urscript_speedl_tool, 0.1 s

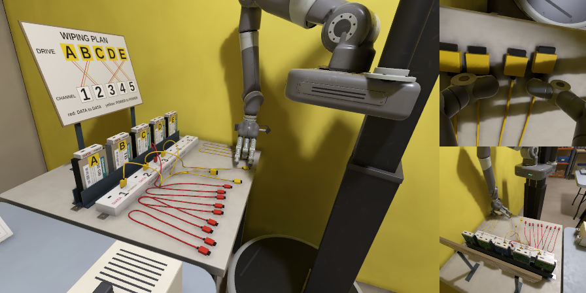R 158 446 963, -1 100 -6, -18 -6 -98, 30, tips 0 -28 158, 30 124 157, 0 26 160, -30 125 157. Base. Camera 454, 3 39 92, 100 -8 0

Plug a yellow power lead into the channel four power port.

speedl(in_tool([0.036, 0.006, 0.000, 0.00, 0.00, 0.00]), a=5)
rq_move(204)
set_thumb([0.000, 0.000, 0.000])
set_index([0.000, 0.000, 0.000])
set_middle([0.000, 0.000, 0.000])
set_ring([0.000, 0.000, 0.000])
set_base([0.000, 0.000, 0.00])
